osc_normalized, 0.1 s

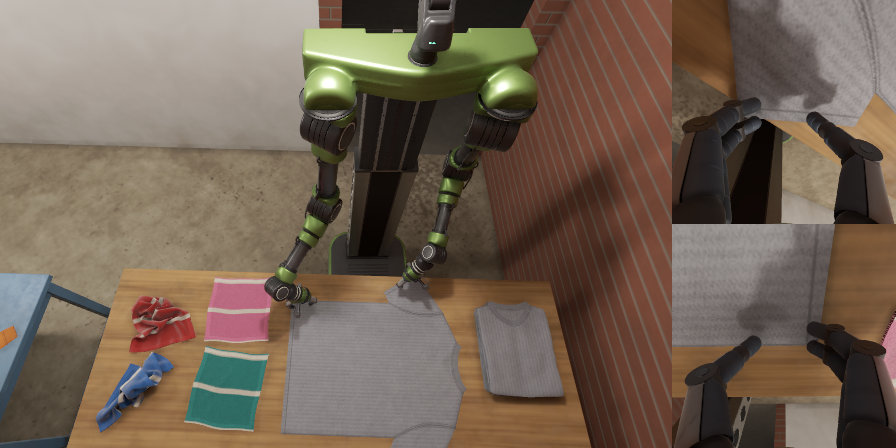R 370 -343 817, 0 0 -100, 4 -100 0, 50, tips 0 -34 146, 12 33 147, -12 33 147. L 278 110 818, 0 0 -100, 50 -87 0, 50, tips 0 34 146, 12 -33 147, -12 -33 147. Base. Camera 752 -211 2293, -46 1 -89, 1 100 0

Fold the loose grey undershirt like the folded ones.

[0.000, 0.000, -0.012, 0.000, 0.000, 0.000, 0.19, 0.000, 0.000, 0.000, 0.000, 0.000, 0.000, 0.000, 0.000, 0.000, 0.005, 0.001, -0.024, 0.000, 0.000, 0.000, 0.21, 0.000, 0.000, 0.000, 0.000, 0.000, 0.000, 0.000, 0.000, 0.000, 0.000, 0.000, 0.000]
